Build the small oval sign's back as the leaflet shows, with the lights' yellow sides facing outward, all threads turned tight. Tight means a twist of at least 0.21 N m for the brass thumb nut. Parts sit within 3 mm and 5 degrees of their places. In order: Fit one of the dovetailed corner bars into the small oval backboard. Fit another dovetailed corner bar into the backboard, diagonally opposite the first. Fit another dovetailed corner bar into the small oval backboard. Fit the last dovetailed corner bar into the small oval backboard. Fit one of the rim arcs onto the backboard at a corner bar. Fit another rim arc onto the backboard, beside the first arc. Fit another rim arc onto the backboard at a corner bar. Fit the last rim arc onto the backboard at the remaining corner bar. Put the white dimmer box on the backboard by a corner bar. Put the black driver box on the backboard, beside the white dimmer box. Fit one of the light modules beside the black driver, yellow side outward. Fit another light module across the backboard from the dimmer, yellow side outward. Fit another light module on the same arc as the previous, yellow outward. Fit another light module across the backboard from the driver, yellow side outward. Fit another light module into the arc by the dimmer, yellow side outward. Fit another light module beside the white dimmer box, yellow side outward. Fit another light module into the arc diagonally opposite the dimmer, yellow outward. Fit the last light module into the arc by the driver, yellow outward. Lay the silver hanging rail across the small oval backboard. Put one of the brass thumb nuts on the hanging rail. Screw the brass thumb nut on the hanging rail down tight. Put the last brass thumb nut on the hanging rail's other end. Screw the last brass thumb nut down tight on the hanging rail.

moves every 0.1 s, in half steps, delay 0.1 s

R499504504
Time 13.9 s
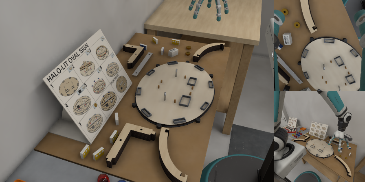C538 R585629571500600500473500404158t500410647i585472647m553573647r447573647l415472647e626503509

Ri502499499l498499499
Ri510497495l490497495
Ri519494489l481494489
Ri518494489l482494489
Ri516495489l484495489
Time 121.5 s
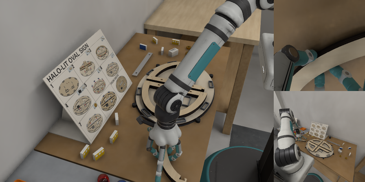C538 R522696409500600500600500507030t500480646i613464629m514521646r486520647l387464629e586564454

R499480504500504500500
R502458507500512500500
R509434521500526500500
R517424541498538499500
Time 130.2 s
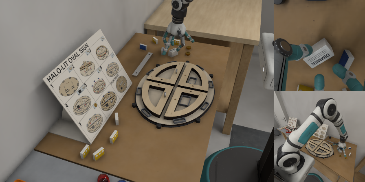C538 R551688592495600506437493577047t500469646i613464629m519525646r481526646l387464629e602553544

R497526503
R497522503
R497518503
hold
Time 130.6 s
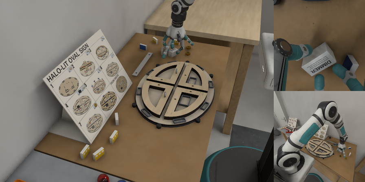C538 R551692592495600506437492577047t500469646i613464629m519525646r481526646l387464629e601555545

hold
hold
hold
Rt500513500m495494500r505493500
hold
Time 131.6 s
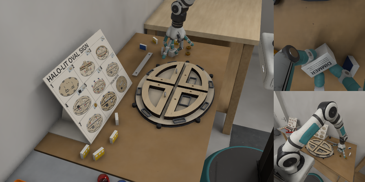C538 R551692592495600506437492577030t500480648i613464629m514520648r486520648l387464629e601555545

Rt500511495m494490496r506489496
Rt500512493m493489494r506489494
Rt500513491m495491495r504491495
hold
hold
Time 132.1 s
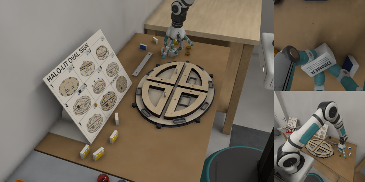C538 R550692592495600506437492577028t500480647i613464629m513519648r487519648l387464629e601555545

R499484502500498500500
R501462496500496500500
R505450470500492500500
R511452441498486499500
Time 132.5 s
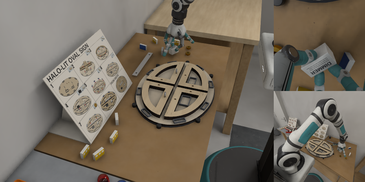C538 R551685589495600506434492575028t500480646i613464629m513519648r486519648l387464629e603549541

R516470411498480499500
R522492389498476499500
R525504379498472499500
R525504379498470499500
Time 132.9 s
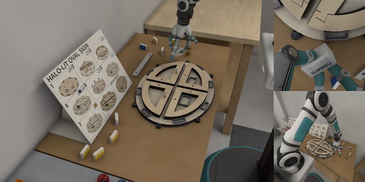C538 R556681566494600505422492562028t500480646i613464629m513519648r486519648l387464629e607539529

R524504381497470500500
R524504381497472500500
R523504385497476500500
R522504392497478500500
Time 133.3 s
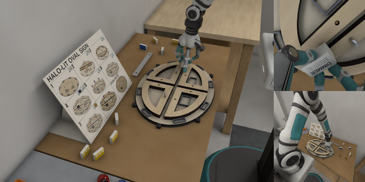C538 R561681540493600503411492545028t500480646i613464629m513519648r486519648l387464629e611532517

R519506408497482500500
R515510425498488499500
R508518451498492499500
R505526473
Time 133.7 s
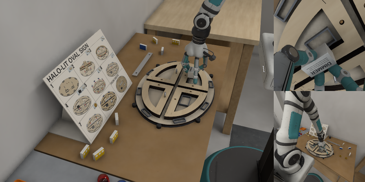C538 R565682523493600503407493535028t500480646i613464629m513519648r486519648l387464629e611530510

R501520490
hold
hold
hold
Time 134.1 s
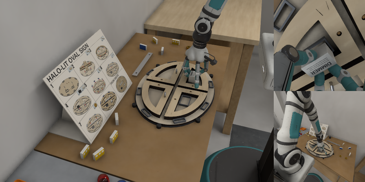C538 R565685521493600502407493535028t500480646i613464629m513519648r486519648l387464629e610531509

hold
hold
R500506503499498504500
R502508504499498507500
R500510506
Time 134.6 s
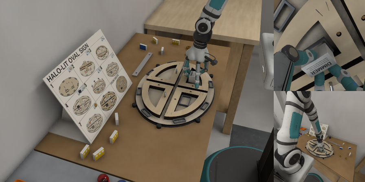C538 R566685521490600502407490534028t500480646i613464629m513519648r486519648l387464629e610531510

R500512506
R499514504
R499514504
R499514504
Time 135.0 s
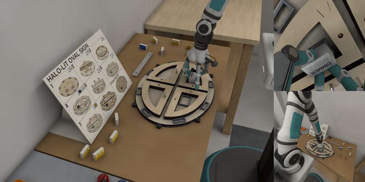C538 R565687521490599502407490534028t500480646i613464629m513519648r486519648l387464629e608532510

R500514506
R500514506
R499512504
hold
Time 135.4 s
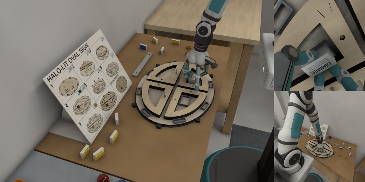C538 R565689521490599502407490534028t500480646i613464629m513519648r486519648l387464629e606533511

hold
R500506506
hold
Rt500501500m500499499r501499499
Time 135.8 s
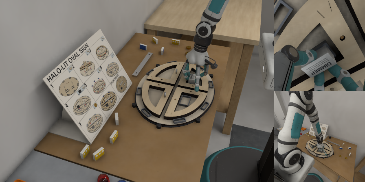C538 R565689521490599502407490534028t500480646i613464629m513519648r486519648l387464629e606533511

Rr500499500
Rt500500499m499500500r499500500
Rt500500499m500500501
Rt500500499m501500500r499500500
R499502504t500499500m501501500r499501500
R499498504t500497500m502502499r498503500
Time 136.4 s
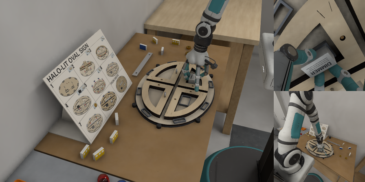C538 R565689521490599502407490534032t500478646i613464629m514521648r485520648l387464629e606533511

R502488504t500493500m504505499r496505499
R502480504t500491500m505506499r495506499
R499478504t500490500m506506499r495506499
R499484504
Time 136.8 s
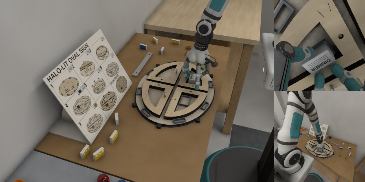C538 R566685521490599502407490534045t500470646i613464629m517526647r482525647l387464629e610531510

R499492504
Rm501501500r500501500
hold
hold
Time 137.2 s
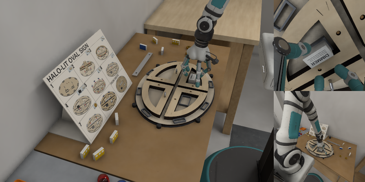C538 R566683521490599502407490534054t500465646i613464629m521528647r480528647l387464629e612530509

Rt500498500i504498495m501501500r492511501l496498495
Rr489514503
Ri504498495r489514502l496498495
Ri505499494r489514501l495498494
Rr490515500
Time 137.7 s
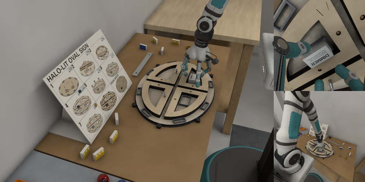C538 R566683521490599502407490534067t500463646i614463628m521529647r469542649l387463628e612530509

Rr490515499
Rr490514498l495499495
Rr492511498
Ri504498495r494508499l497499496
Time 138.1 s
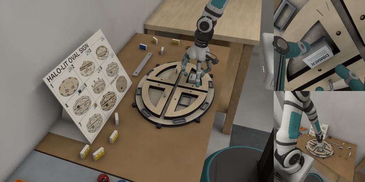C538 R566683521490599502407490534081t500463646i615463627m521529647r457559648l384462626e612530509

Rr496506499l500500499
Rr496505500l502501502
Rr497504499l504502504
R496502507r497504499l503501502
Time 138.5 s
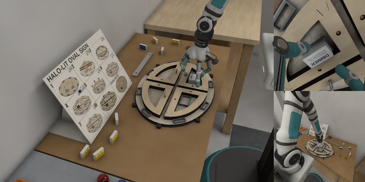C538 R566683521490599502407490534088t500463646i615462627m521529647r451567647l385463627e612530509

R481490518499496502500r497504499
R463480534497492500500
R436482553496486499500
R414490568496478499500
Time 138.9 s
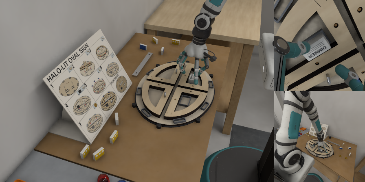C538 R560680525489599500405490530091t500463646i615462627m521529647r448571646l390464630e611531512

R402498579493472499500
R397502582492468501500
R392504579492466503500
R387504572492464503500
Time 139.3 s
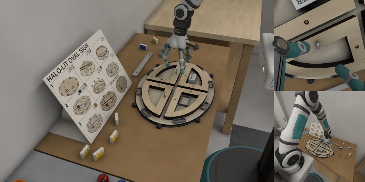C538 R539679541491599492401491510092t500463646i615462627m521529647r448572646l390464630e600541522

R384504561492464503500
R377504547490464505500
R373502527492464506500
R370504509492466506500
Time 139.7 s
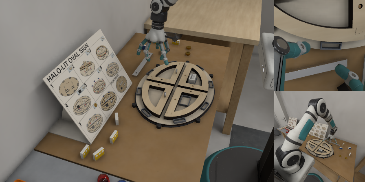C538 R514679552492598483402489483092t500463646i615462627m521529647r448572646l390464630e587558529

R373506491492470509500
R382510480493476508500
R401520480495480506500
R421530484495486506500
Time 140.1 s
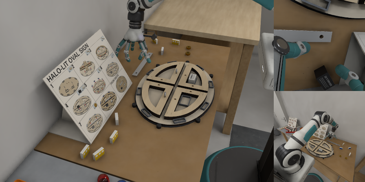C538 R489680549493597476408484463092t500463646i615462627m521529647r448572646l390464630e575579530

R448538492496492505500
R470536498499496504500
R486524501500498503500
hold
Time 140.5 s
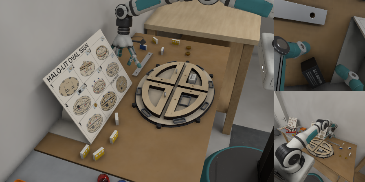C538 R480687547492596473411481458092t500463646i615462627m522529647r448572646l390464630e571591529

R496504505
hold
R496506505
R495512503
R492520503
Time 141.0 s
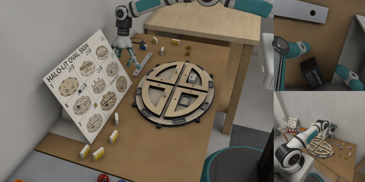C538 R480687547492596474411481458092t500463646i615462627m522529647r448572646l390464630e571591530

R492524503
R495524503
R495520503
R497516503
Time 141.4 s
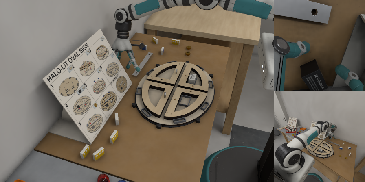C538 R479692547492596474411481458092t500463646i615462627m522529647r448572646l390464630e571595530

R509510502
R520504501
R524502503
R526504501
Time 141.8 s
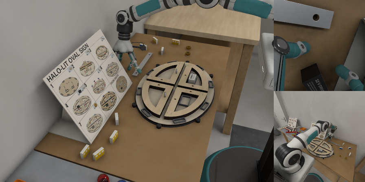C538 R482692546492596474411481458092t500463646i615462627m522529647r448572646l390464630e572589530

R526504501
R526504501
R524504500
R524504500
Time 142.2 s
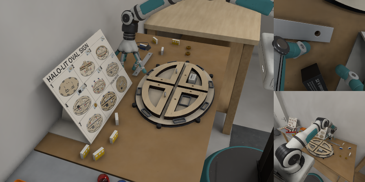C538 R488693546492596474411481458091t500464646i615462627m522529647r448572646l390464630e574582530

R526504501
R527504500t500497501
R527504500t500496502
R524506500t500496502
